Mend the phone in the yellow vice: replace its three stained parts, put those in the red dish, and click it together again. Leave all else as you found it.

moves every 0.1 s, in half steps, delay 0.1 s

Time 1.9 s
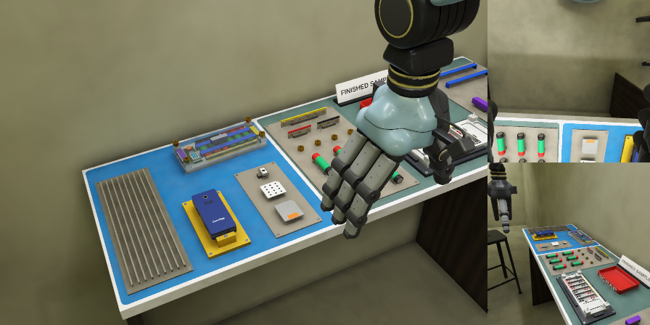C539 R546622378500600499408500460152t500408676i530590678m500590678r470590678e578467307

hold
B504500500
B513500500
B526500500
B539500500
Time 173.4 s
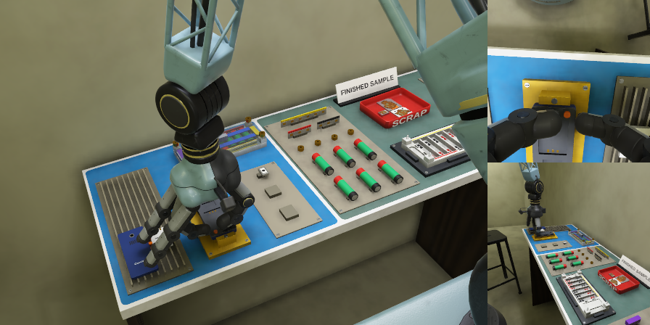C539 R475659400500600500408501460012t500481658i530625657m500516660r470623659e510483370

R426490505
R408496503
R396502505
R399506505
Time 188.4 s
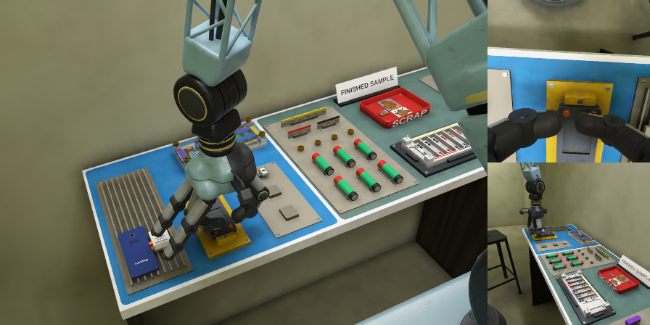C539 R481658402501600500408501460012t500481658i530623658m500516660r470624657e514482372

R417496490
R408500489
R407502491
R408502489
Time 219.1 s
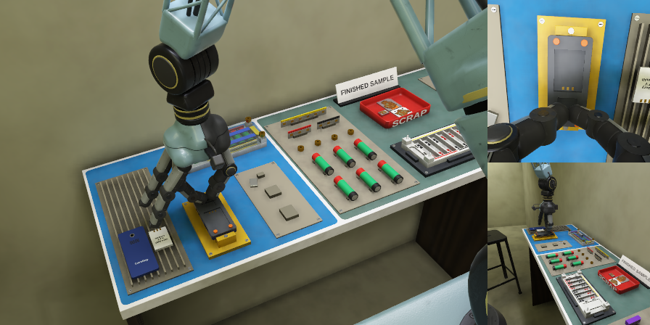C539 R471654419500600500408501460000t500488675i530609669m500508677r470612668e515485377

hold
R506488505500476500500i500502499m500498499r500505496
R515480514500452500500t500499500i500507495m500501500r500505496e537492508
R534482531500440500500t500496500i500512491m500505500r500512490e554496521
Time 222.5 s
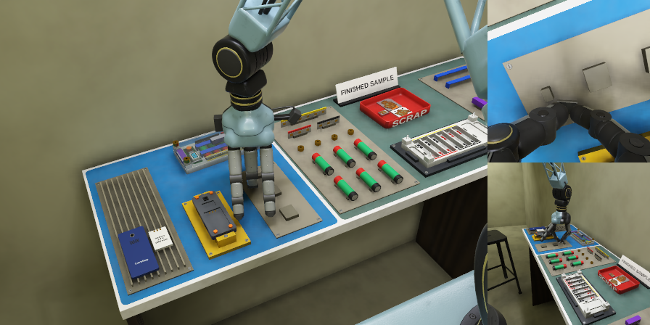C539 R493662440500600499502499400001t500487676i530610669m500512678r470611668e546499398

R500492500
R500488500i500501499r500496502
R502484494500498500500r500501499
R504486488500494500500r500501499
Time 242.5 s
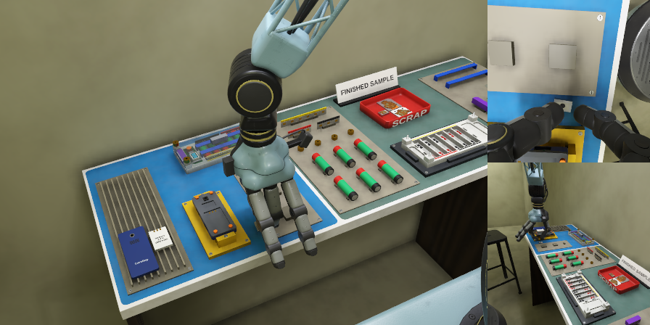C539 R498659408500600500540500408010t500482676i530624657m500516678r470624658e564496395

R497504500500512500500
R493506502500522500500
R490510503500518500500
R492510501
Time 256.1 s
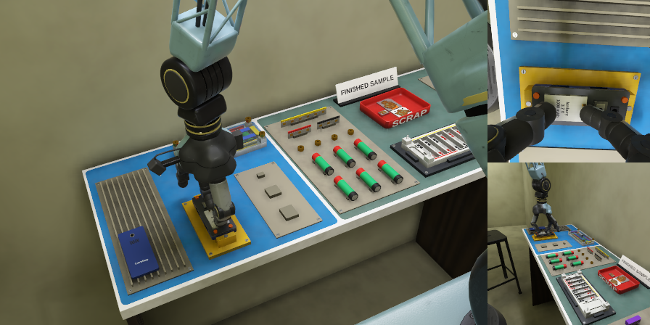C539 R476656410500600500460500592025t500474676i530603673m500523678r470600674e513483373

Rt500498500i500516489m500503500r500516490
Rt500496500i500516489m500504500r500516489
Ri500513490m500505500r500514489
R501502498t500496500i500509493r500510492
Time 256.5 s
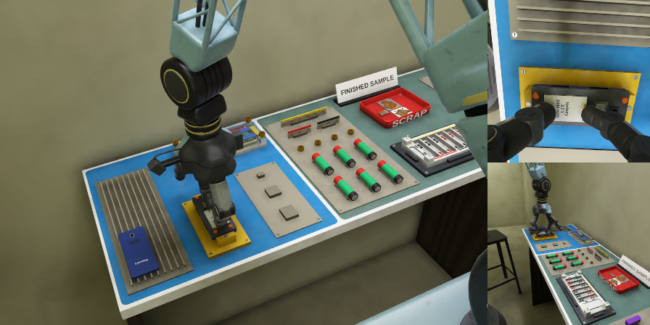C539 R476656410500600500460500592029t500473675i530618662m500525678r470616663e513483373

Ri500505496
R501492498t500496501
R498482499t500495501m500503501
R491476496500496500500t500497501
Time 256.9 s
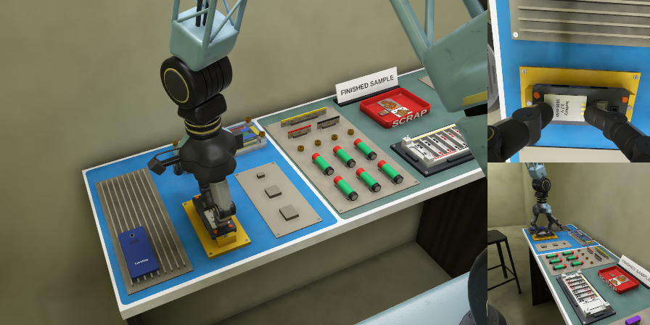C539 R476655410500600500460500592034t500470676i530624657m500527678r470625657e513483373

R482480491500490500500t500499500m500501500
R465488484500470500500t500501500
R451496476500448500500
R443498470500434500500
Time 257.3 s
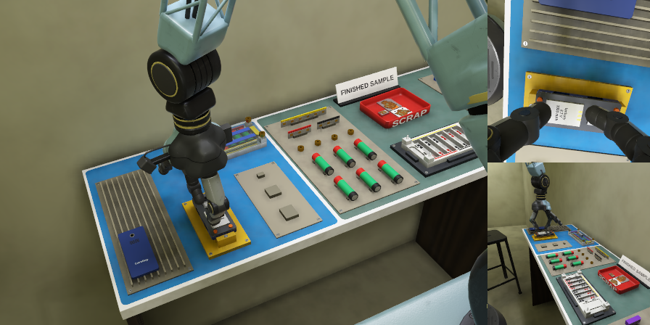C539 R470651407499600500446500584037t500468676i530625657m500529678r470625657e514481371

R437500468500432500500
R434500468500434500500
R434500468500434500500
R434500468500432500500e486518512
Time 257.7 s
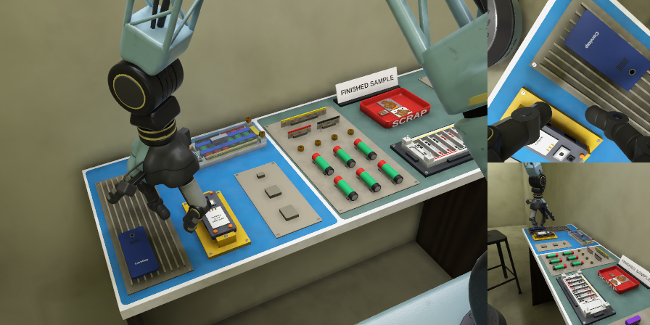C539 R457651401500600500413500549037t500469676i530625657m500529678r470625657e511483371

R434500468500432500500e486520515
R438508469500434500500e482526517
R443516472500434500500e481530518
R460524480500434500500e486532525
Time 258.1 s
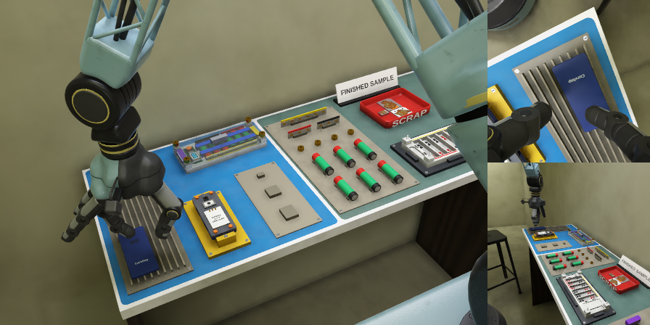C539 R444652394500600500400500502037t500469676i530625657m500529678r470625657e507487374

R480526490500434500500e497530530
R495522496500450503500
R500514500500472503500
R500508497500490500500
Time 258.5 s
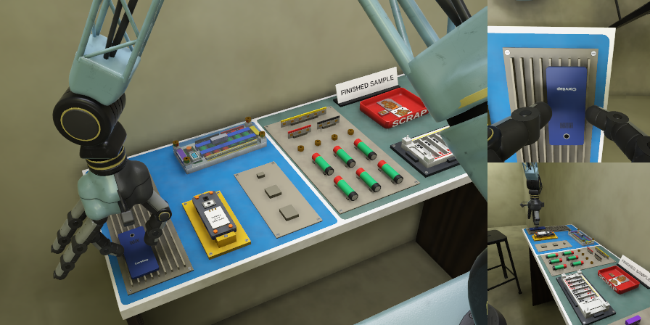C539 R440657392500600500408500462037t500469676i530625657m500529678r470625657e506493379

R498506499500498500500
hold
hold
hold
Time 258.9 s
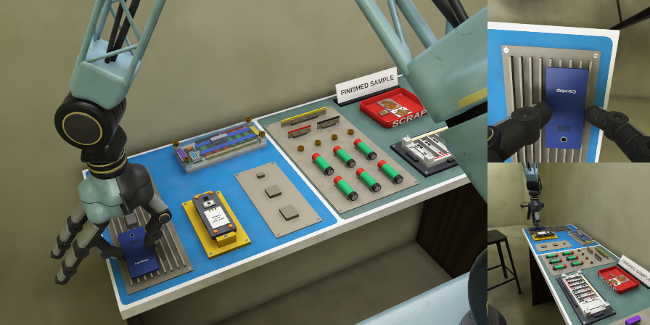C539 R440658392500600500409500459037t500469676i530625657m500529678r470625657e505494380

hold
R502504501
R500508503
R499512502
R500512500t500502500m500498500
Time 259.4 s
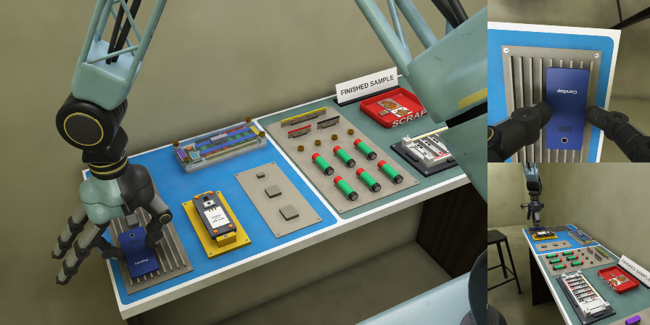C539 R440659393500600500409500459037t500469676i530625657m500529678r470625657e505495380

R501510498t500505500m500495500
Rt500505500
R502502501t500505500m500495500
Rt500506500m500495500
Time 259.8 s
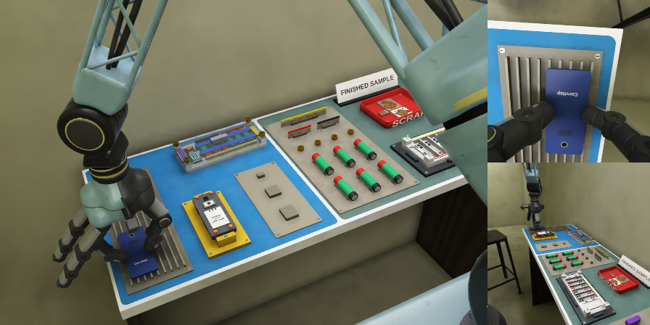C539 R440661392500600500409500459030t500472676i530625657m500525678r470625657e504496381

Rt500504499i500499501m500495499r500499501
Rt500506497i500494505m500489496r500493506
Rt500508496i500493506m500485494
Ri500492506r500492506
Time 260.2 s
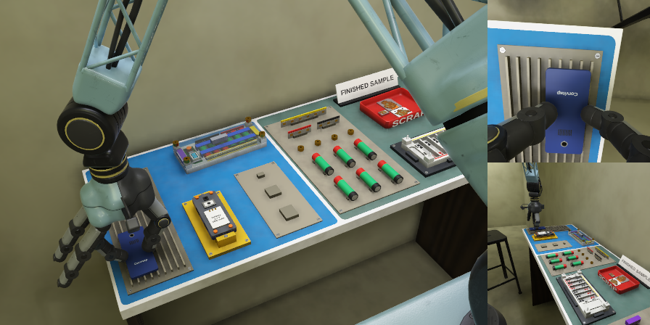C539 R440661392500600500409500459026t500475676i530623659m500524678r470623659e504496381

Rt500509497i500492506m500486495r500492506
R500496500i500492506r500492506
R500492500i500492505r500492505
R500484500i500492505r500492505
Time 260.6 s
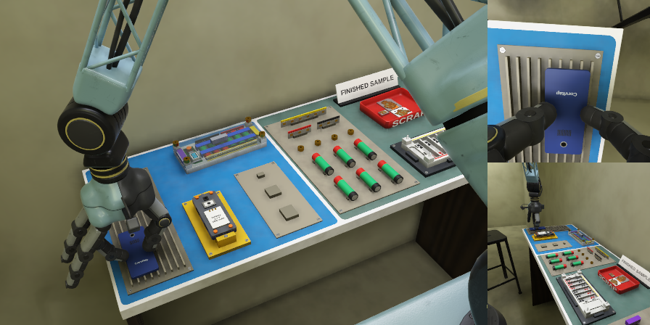C539 R440661393500600500409500459026t500474675i530613666m500523678r470613666e504496381

R503476500i500492505r500492505
R508462503i500492505r500492505
R518454509i500492504r500492504
R545464524
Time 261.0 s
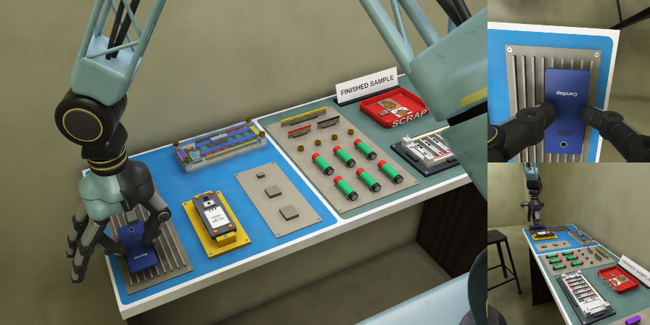C539 R440656393500600500409500459026t500474675i530603673m500523678r470603673e507492379

R571480538i500496502r500496502
R586494545i500496502r500496501
R590498547
R588500546
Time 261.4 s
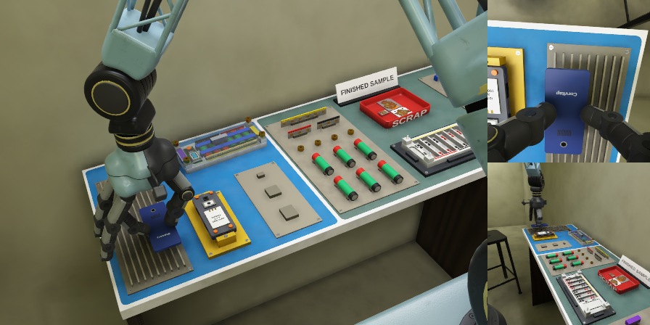C539 R453650400500600500409500459026t500474675i530597676m500523678r470596676e518487380

R586500545
R571502536500502497500
R551504526e534502511
R526508515e519504512
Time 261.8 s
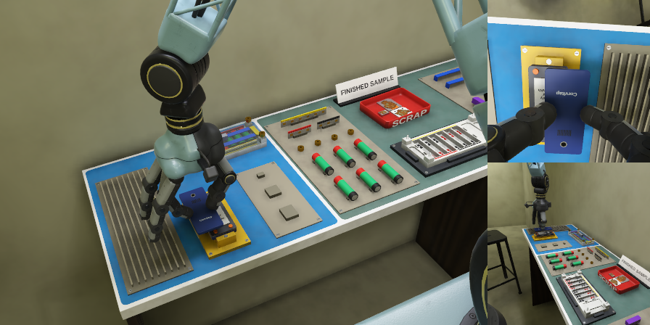C539 R470651408500600500408500460026t500474675i530595677m500523678r470594676e530485383

R516512509
R505510504
R500508500
hold
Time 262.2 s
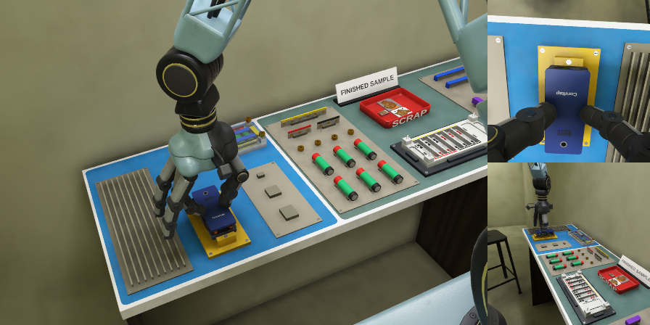C539 R474653411500600500408500460026t500474675i530595677m500523678r470594676e532487385

hold
hold
R501504498502498501500
R501506498503498502500
R501508498
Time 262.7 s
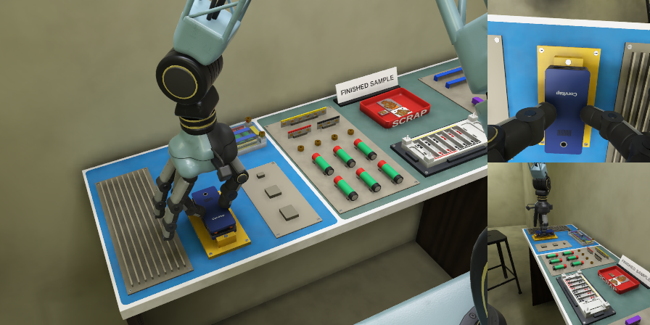C539 R474653410500600500408500460026t500474675i530595677m500523678r470594676e532487385

R500508500
R500510500
R500512500
R500518500
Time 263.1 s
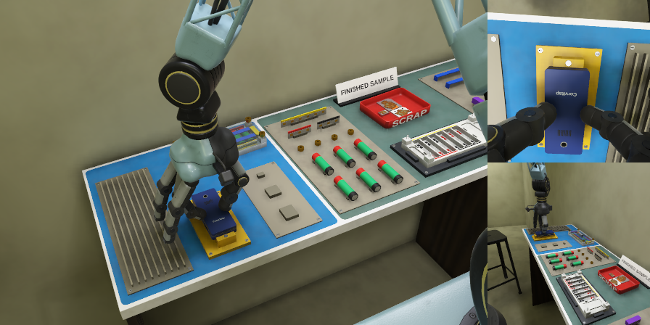C539 R474655410500600501409500459026t500474675i530595677m500523678r470594676e531487385

R500520500
hold
hold
hold
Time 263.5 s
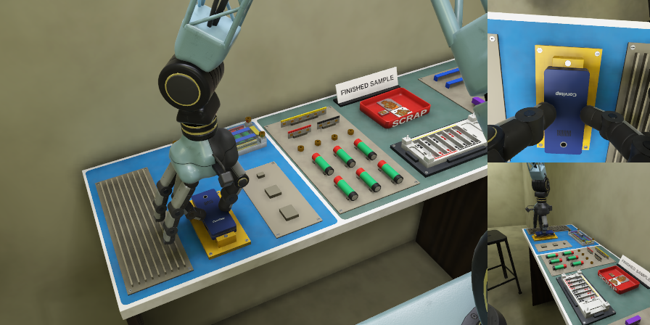C539 R474655410500600502409500459026t500474675i530595677m500523677r470594676e530487385

R501510498
R501504498
R501498498
R501496498
hold
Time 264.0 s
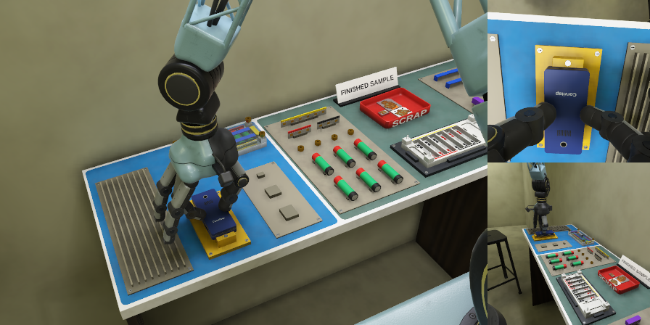C539 R474655410500600501409500459026t500474675i530595677m500523677r470594676e530487385

R501496498
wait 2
R500498500
R500500500r500501500
Rt500506498i500508496m500491497r500508497
Rt500500499i500517491m500499499r500521488
Rt500496500i500528482m500505500r500521487
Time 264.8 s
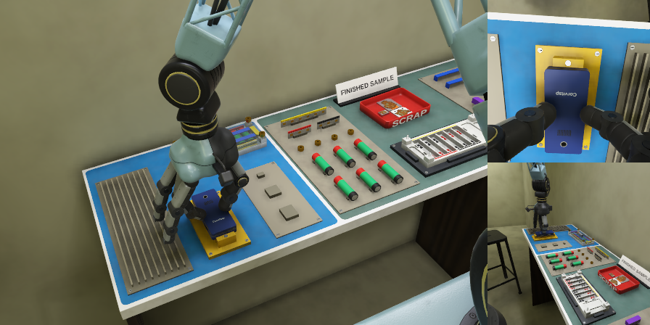C539 R474655410500600501409500459026t500474675i530599675m500523678r470599674e530487385

Rt500495501m500506501r500520486
Rt500495501i500510492m500506501r500513490
Ri500504496m500503500
Ri500504496m500501500
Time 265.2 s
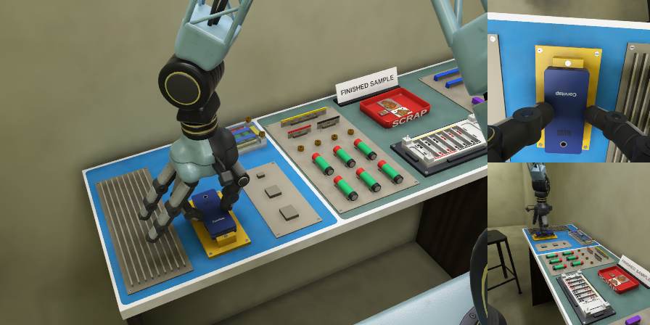C539 R474655410500600501409500459034t500471676i530621660m500528678r470621659e530487385

Rt500498500
Ri500503497
Ri500503497
hold
R501492498t500501500i500503497
R501480498t500498500m500502500
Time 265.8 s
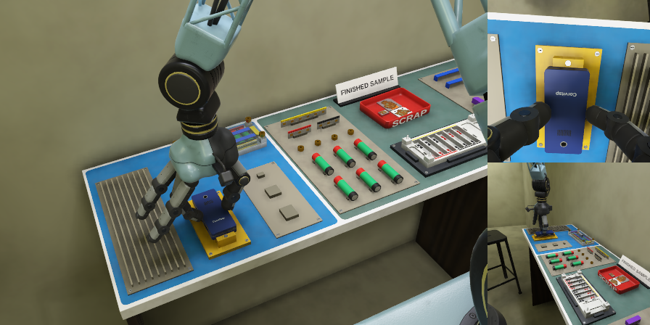C539 R474655410500600501409500459038t500468676i530620662m500529678r470624657e530487385

R503460492t500495500i500503497m500505500
R506446485t500491500i500503497m500509500
R516434469t500489500i500507494m500511500
R522430454t500488500m500511500
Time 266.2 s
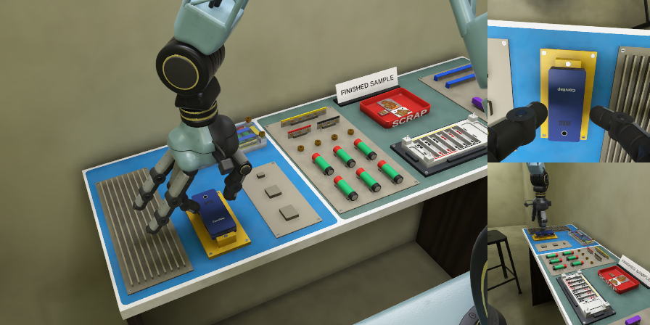C539 R475646408499600502409500459050t500463676i530617663m500536678r470624657e534482381

R525430444i500507493m500508500
R526432442i500503497
R524436445i500502498
R523444452i500503498
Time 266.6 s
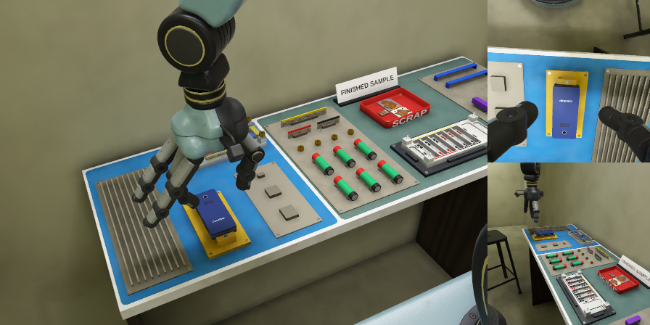C539 R480631397499600502409500459068t500453676i530622659m500545678r470624657e541470367

R518458463i500504496
R511470476i500502498
R504484488
hold
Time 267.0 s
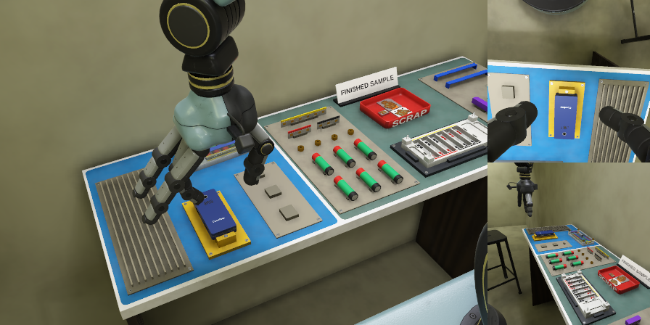C539 R483623390499600502409500459069t500453676i530625656m500545678r470624657e546462356

hold
hold
hold
hold
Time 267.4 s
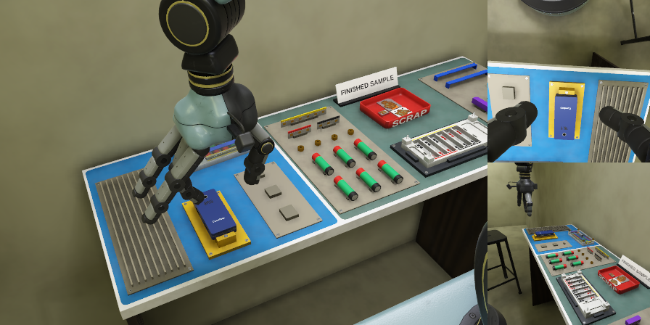C539 R483623390500600501409500459069t500453676i530625657m500545678r470624657e546462355

hold
hold
hold
hold
